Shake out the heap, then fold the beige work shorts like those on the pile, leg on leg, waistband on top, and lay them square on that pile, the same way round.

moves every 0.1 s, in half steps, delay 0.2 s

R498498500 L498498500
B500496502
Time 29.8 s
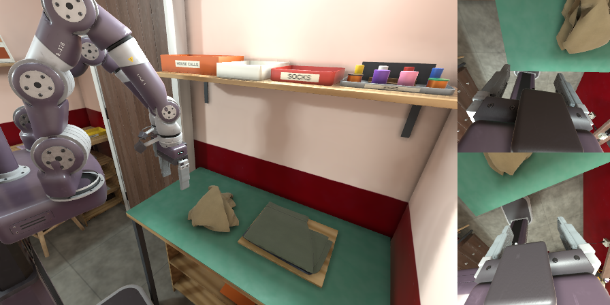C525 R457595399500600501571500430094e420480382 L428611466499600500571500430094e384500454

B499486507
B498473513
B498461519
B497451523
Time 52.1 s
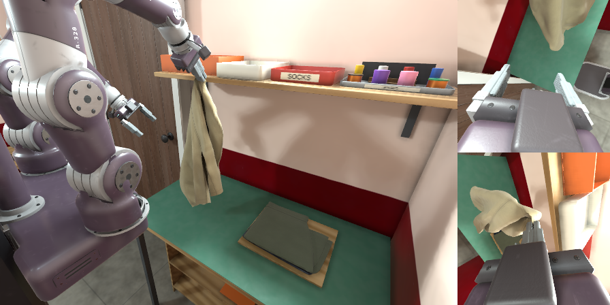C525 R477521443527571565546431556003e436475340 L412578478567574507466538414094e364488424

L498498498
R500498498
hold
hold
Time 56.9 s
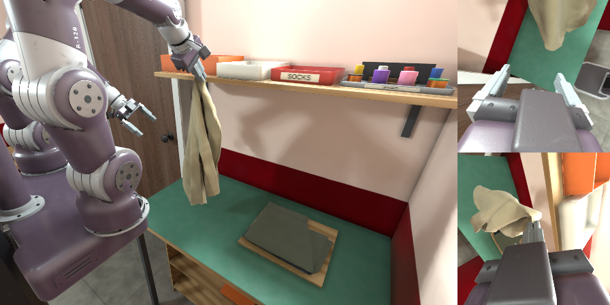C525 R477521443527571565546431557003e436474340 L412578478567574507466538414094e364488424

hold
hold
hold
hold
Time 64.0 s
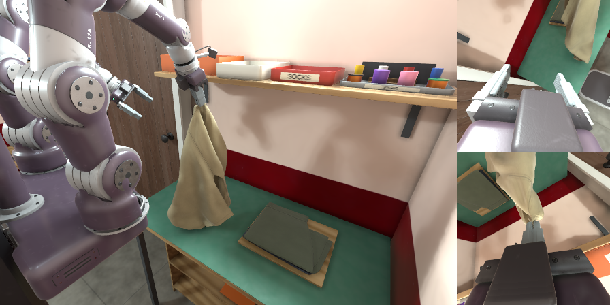C525 R476541439520586546433477570003e439475348 L413557479572567517475547415094e362478413

hold
hold
R502492498503510506500 L493508487495500507500
R506486497507522511500 L488518477487502513500
R508482497508528515500 L487524475484502516500
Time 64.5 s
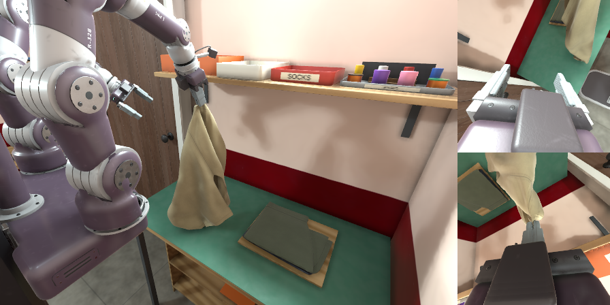C525 R476541439520586546433477570003e439475348 L413557479572567517475547415094e362478413

R508480497508528515500e500490500 L488526477484500518500e503502506
R506482499508528515500 L484526480486500520500
R506484499507530513500e500498500 L482526484488500519500e505492514
R506484499507530513500 L480526486488498519500
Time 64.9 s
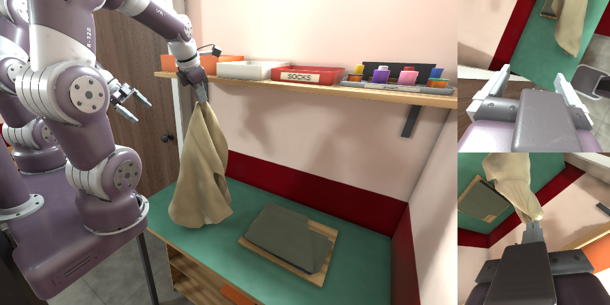C525 R477538439519586547449468580003e439474348 L410562475564576509471535411094e363478414

R506484499510528515500 L481526490490496521500
R506484499510528515500 L479524494492496521500
R506484497508528515500 L477522494494494521500
R506484497508528515500 L478520498496494521500
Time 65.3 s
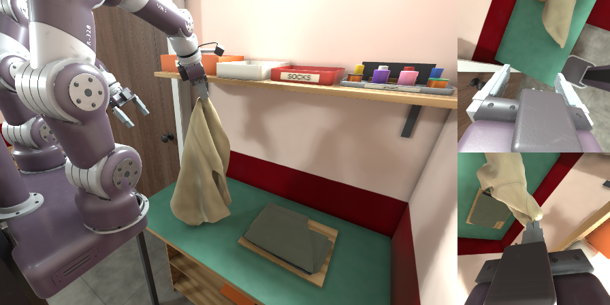C525 R479535439520586548472459586003e439474348 L406568472552585502468523408094e364477416

R506484497507528513500 L478520500498494520500
R506486499507530513500 L478520504500494520500
R506488499508530515500 L479518508502494520500
R506488499508528515500 L479516512502492518500
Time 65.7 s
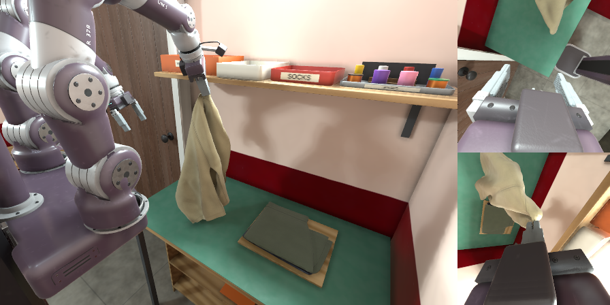C525 R480532439520585548495452588003e439474348 L401573472539592501469514406094e365478418

R504488498510528515500 L481516514504492518500
R504488498510528515500 L481516514506492516500
R504488498508528515500 L486514518507492513500
R504490498508528515500 L488514519509492513500
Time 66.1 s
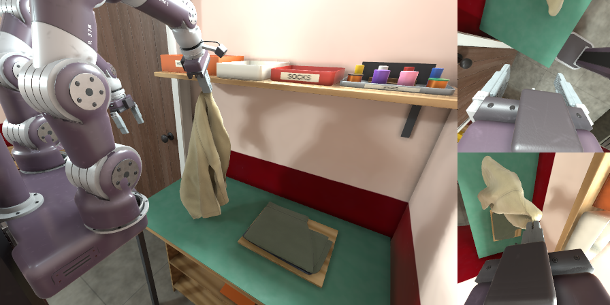C525 R482530440521585548519448583003e440473349 L397577475526597504472511405094e367478420

R504492498507528513500 L490514521509492513500
R504492498507528513500 L494514523511492509500
R502492498510528515500 L499512526511492507500
R502494498510528515500 L501512526513492505500
